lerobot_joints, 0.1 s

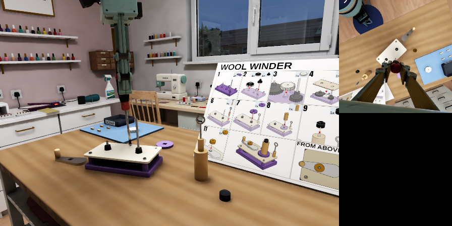R joints -10 26 117 0 37 -130, 662 109 220, 0 0 -100, 65 76 0, 31. Torso joints 160. Base. Camera 208 -296 270, 84 49 -22, 50 -87 -4
{"j1.pos": -9.8, "j2.pos": 25.6, "j3.pos": 117.2, "j4.pos": 0.2, "j5.pos": 37.3, "j6.pos": -129.5, "grip.pos": 17, "t1.pos": 160.4, "forward.pos": 0.0, "left.pos": 0.0, "turn_left.pos": 0.0}

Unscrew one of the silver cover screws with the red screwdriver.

{"j1.pos": -9.7, "j2.pos": 25.7, "j3.pos": 117.3, "j4.pos": 0.1, "j5.pos": 37.1, "j6.pos": -150.6, "grip.pos": 0, "t1.pos": 160.3, "forward.pos": -0.1, "left.pos": 0.1, "turn_left.pos": 0.0}
